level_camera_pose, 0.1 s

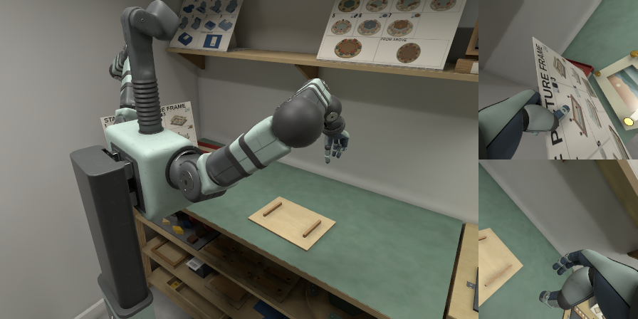R 284 393 832, 0 100 0, 68 0 74, 41, tips 12 13 105, 20 66 105, 5 66 105, -8 34 55. L -441 440 1370, -15 98 -15, -62 -21 -76, 0, tips 30 -49 97, 18 -45 104, 4 -35 99, -9 -36 47. Base. Camera 1617, 0 43 90, 100 1 0
R571598458500600500568500574041t500500500i500500500m500500500r500500500 L390610593485598485438479424000t500500500i500500500m500500500r500500500 B500500500

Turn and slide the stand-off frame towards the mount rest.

L396610593485598485436479426000t488490495i500509496 B496509513
